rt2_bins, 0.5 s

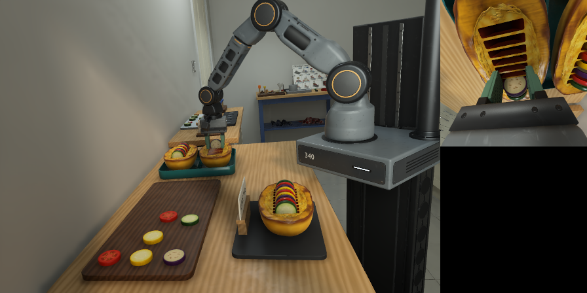R 273 -425 930, 1 -1 -100, 79 -62 1, 44. Base. Camera 902 586 1253, -52 -81 -27, -82 56 -10

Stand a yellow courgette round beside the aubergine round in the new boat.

0 128 128 128 129 128 129 95 128 128 128
